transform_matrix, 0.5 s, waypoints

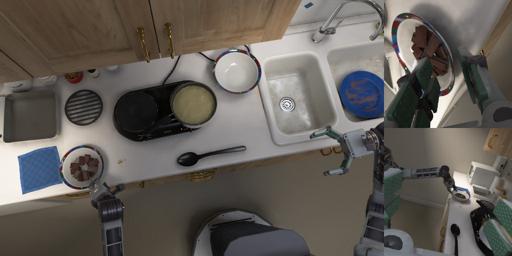R 437 -182 435, -7 100 -7, 100 7 -4, 112. L 504 606 94, 50 37 -78, -62 -48 -63, 36. Camera 345 238 1368, 25 -5 -97, -17 -98 0
right matrix: 0.037 0.997 -0.068 0.437 0.073 0.066 0.995 -0.182 0.997 -0.041 -0.070 0.435; gripper: 0.112
left matrix: 0.607 -0.616 0.502 0.504 -0.795 -0.478 0.374 0.606 0.010 -0.626 -0.780 0.094; gripper: 0.036

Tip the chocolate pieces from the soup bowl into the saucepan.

right matrix: 0.036 0.997 -0.068 0.437 0.073 0.066 0.995 -0.182 0.997 -0.041 -0.070 0.435
left matrix: 0.606 -0.616 0.503 0.535 -0.795 -0.478 0.374 0.629 0.010 -0.627 -0.779 0.044
